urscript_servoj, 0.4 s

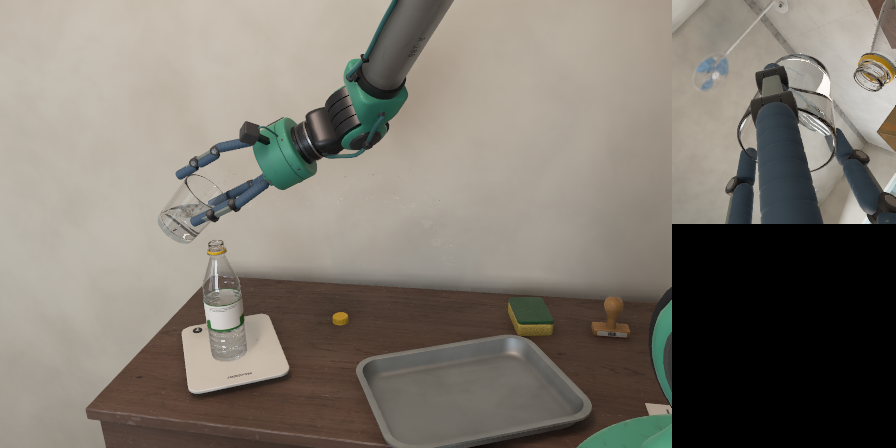R joints 51 -9 69 72 91 48 -35, 690 -467 303, 90 7 -44, -44 -4 -90, 81. Torso joints 143. Camera 237 416 614, 23 -91 -36, -97 -23 -5
servoj([0.8904, -0.1488, 1.1985, 1.2577, 1.5925, 0.8352, -0.6086])
rq_move(94)
set_torso([0.143])

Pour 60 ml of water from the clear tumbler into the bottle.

servoj([0.8570, -0.1376, 1.2618, 1.2291, 1.7054, 0.8408, -0.7056])
rq_move(135)
